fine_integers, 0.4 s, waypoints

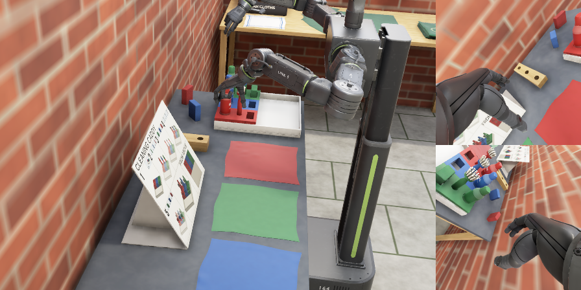R 545 -364 272, 40 -13 -91, 32 95 0, 50, tips 12 8 104, 20 71 106, 6 71 105, -8 34 55, -18 32 50. L 450 345 252, 0 0 -100, -97 24 0, 81, tips 12 8 104, 20 -86 105, 5 -86 106, -9 -34 56, -18 -33 50. Base. Camera 292 1920 996, 11 -86 -50, -99 -15 4
54531,-36382,27218,4410,26717,-944,5011,1233,793,10441,2043,7050,10568,561,7077,10485,-829,3377,5541,-1767,3242,4975,45003,34507,25170,19377,-24694,-32,8060,1215,754,10410,2032,-8619,10533,476,-8613,10564,-865,-3397,5565,-1840,-3288,4963,0,0,0

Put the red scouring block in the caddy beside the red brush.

56246,-33818,26830,4414,26714,-934,7811,1230,-881,10345,2030,8744,10457,563,8761,10488,-835,3374,5546,-1736,3246,4976,44991,34563,25211,19369,-24701,-46,8047,1216,774,10445,2027,-8621,10555,472,-8685,10558,-871,-3327,5512,-1795,-3252,4900,15,-11,1
